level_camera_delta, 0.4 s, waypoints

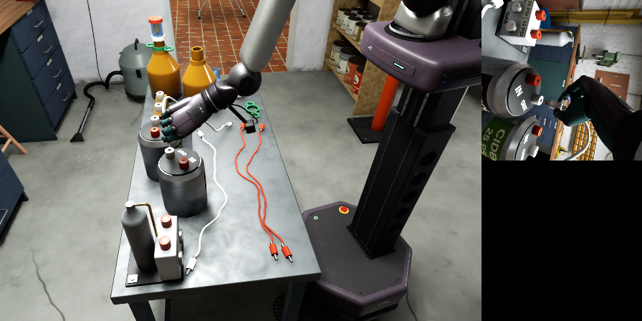R -178 489 668, -68 62 40, -50 0 -86, 5, tips 17 32 124, 17 59 125, 7 45 62, -10 43 55, -22 42 50. Base. Camera 726, 0 65 76, 100 0 0

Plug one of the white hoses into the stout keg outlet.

R499519498504500504495t500516495i502484494m500500501r500500500l501500501 B499501500
